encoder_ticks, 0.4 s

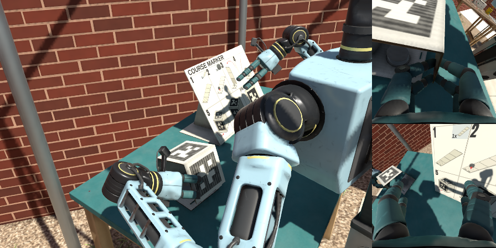R joints 29 42 -12 132 -103 85 -72, 440 -107 224, 37 68 -64, 66 -67 -33, 112, tips 19 -66 131, 19 66 131, -19 66 131, -19 -66 131. L joints -41 41 37 125 -68 95 -145, 259 261 77, -3 -85 -52, -89 -22 41, 0, tips 18 11 127, 19 -2 123, -19 -6 126, -19 6 126. Torso joints 641. Base. Camera -205 614 578, 72 -51 -47, -61 -79 -5
2376,2521,1914,3544,877,3010,1229,112,19,-66,131,19,66,131,-19,66,131,-19,-66,131,1583,2520,2463,3470,1272,3127,395,0,18,11,127,19,-2,123,-19,-6,126,-19,6,126,641,0,0,2048

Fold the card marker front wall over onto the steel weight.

2374,2521,1914,3544,876,3009,1229,112,19,-66,131,19,66,131,-19,66,131,-19,-66,131,1583,2408,2472,3489,1175,3078,178,0,18,-6,119,19,25,97,-19,23,103,-19,-23,103,642,0,0,2048
